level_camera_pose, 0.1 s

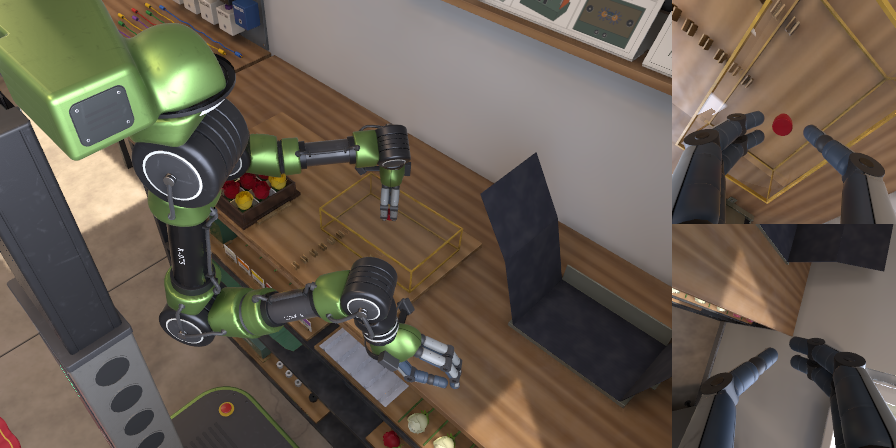R 155 918 546, 76 62 -20, 60 -79 -16, 13, tips 0 -15 146, 12 14 146, -12 14 147. L 100 1041 1087, -1 100 -7, 15 7 99, 43, tips 0 30 146, 12 -30 147, -12 -29 147. Base. Camera 1164, -2 71 70, 100 3 0
R539729386576562480560421484013t500500500i500500500m500500500 L525760522499600493515507599043t500500500i500500500m500500500 B500500500

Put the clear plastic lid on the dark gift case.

R539729387576562480560421484012 L525764522499600493515507599019t500488500i500513500m500512500
